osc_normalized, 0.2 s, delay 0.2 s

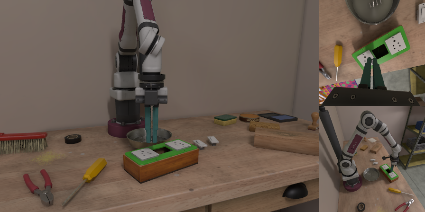R 357 -61 973, 0 -1 -100, 47 89 -1, 5. Camera 898 -316 1185, -87 45 -20, 46 89 0

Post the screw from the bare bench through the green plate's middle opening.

[-0.008, 0.057, -0.060, 0.003, -0.011, 0.070, 1.00]
